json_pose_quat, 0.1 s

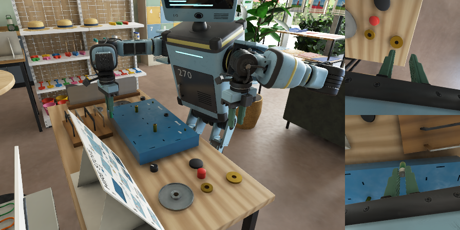R 522 -121 151, 1 0 -100, -14 -99 0, 12. L 342 401 214, -1 1 -100, -96 28 1, 30. Base. Camera 1009 751 614, -63 -62 -46, -70 71 0
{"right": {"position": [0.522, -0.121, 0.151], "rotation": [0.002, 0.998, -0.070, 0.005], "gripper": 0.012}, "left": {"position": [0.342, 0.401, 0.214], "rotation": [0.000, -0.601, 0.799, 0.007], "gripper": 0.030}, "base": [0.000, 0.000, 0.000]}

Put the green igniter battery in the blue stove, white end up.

{"right": {"position": [0.476, -0.101, 0.151], "rotation": [0.000, 0.999, -0.052, 0.000], "gripper": 0.000}, "left": {"position": [0.342, 0.402, 0.214]}}
